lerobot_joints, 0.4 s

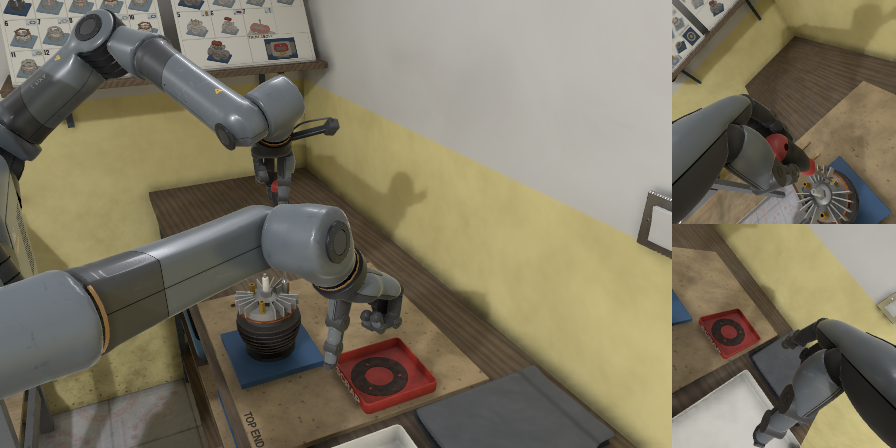R joints 108 114 -107 129 94 -46 16, 517 -339 284, 0 1 -100, 94 35 0, 71, tips 17 -13 122, 29 105 124, 6 43 74, -13 40 66. L joints 129 31 -104 90 114 -103 149, 547 18 349, 0 0 -100, -19 -98 0, 26, tips 16 -27 123, 26 -70 125, 6 -68 124, -13 -41 58. Torso joints 720. Base. Camera 223 -862 738, 40 81 -43, 89 -45 -2
{"right_j1.pos": 108.1, "right_j2.pos": 113.6, "right_j3.pos": -107.4, "right_j4.pos": 128.7, "right_j5.pos": 94.2, "right_j6.pos": -46.3, "right_j7.pos": 15.9, "right_grip.pos": 74, "right_thumb_x.pos": 16.5, "right_thumb_y.pos": -13.0, "right_thumb_z.pos": 121.8, "right_index_x.pos": 28.9, "right_index_y.pos": 104.6, "right_index_z.pos": 124.0, "right_middle_x.pos": 5.6, "right_middle_y.pos": 43.4, "right_middle_z.pos": 74.4, "right_ring_x.pos": -13.1, "right_ring_y.pos": 40.1, "right_ring_z.pos": 66.3, "left_j1.pos": 128.5, "left_j2.pos": 31.3, "left_j3.pos": -104.3, "left_j4.pos": 89.9, "left_j5.pos": 114.2, "left_j6.pos": -103.4, "left_j7.pos": 148.6, "left_grip.pos": 27, "left_thumb_x.pos": 16.4, "left_thumb_y.pos": -26.7, "left_thumb_z.pos": 122.9, "left_index_x.pos": 25.6, "left_index_y.pos": -69.6, "left_index_z.pos": 124.9, "left_middle_x.pos": 5.6, "left_middle_y.pos": -68.4, "left_middle_z.pos": 124.1, "left_ring_x.pos": -13.4, "left_ring_y.pos": -41.3, "left_ring_z.pos": 57.6, "t1.pos": 720.2, "forward.pos": 0.0, "left.pos": 0.0, "turn_left.pos": 0.0}

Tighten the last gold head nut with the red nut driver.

{"right_j1.pos": 108.1, "right_j2.pos": 113.7, "right_j3.pos": -107.4, "right_j4.pos": 128.9, "right_j5.pos": 94.0, "right_j6.pos": -46.3, "right_j7.pos": 16.0, "right_grip.pos": 74, "right_thumb_x.pos": 16.6, "right_thumb_y.pos": -13.0, "right_thumb_z.pos": 121.8, "right_index_x.pos": 28.8, "right_index_y.pos": 105.0, "right_index_z.pos": 124.2, "right_middle_x.pos": 5.6, "right_middle_y.pos": 43.5, "right_middle_z.pos": 74.5, "right_ring_x.pos": -13.3, "right_ring_y.pos": 40.1, "right_ring_z.pos": 66.0, "left_j1.pos": 129.7, "left_j2.pos": 34.3, "left_j3.pos": -104.8, "left_j4.pos": 95.4, "left_j5.pos": 110.0, "left_j6.pos": -99.0, "left_j7.pos": 142.3, "left_grip.pos": 10, "left_thumb_x.pos": 20.0, "left_thumb_y.pos": -52.2, "left_thumb_z.pos": 113.9, "left_index_x.pos": 24.6, "left_index_y.pos": -54.6, "left_index_z.pos": 120.4, "left_middle_x.pos": 5.6, "left_middle_y.pos": -56.9, "left_middle_z.pos": 119.6, "left_ring_x.pos": -13.3, "left_ring_y.pos": -41.8, "left_ring_z.pos": 57.0, "t1.pos": 720.6, "forward.pos": 0.0, "left.pos": 0.0, "turn_left.pos": 0.0}
